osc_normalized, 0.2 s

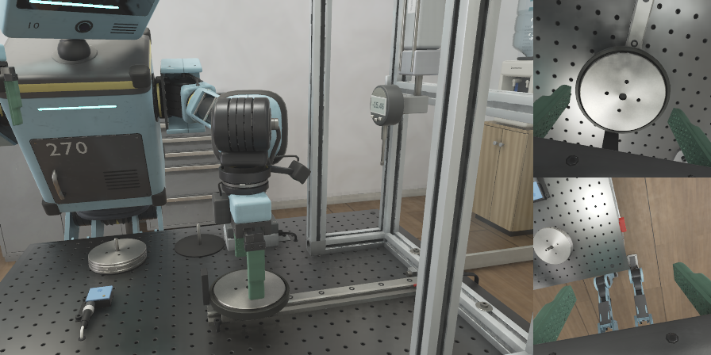R 430 -100 1130, 0 0 -100, 0 -100 0, 110. L 678 313 931, 0 0 -100, 100 0 0, 110. Camera 1193 234 1225, -94 20 -29, 21 98 -2

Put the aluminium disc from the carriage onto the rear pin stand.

[0.000, 0.000, 0.000, 0.000, 0.000, 0.000, -1.00, 0.004, -0.002, -0.087, 0.000, 0.000, 0.000, -1.00]
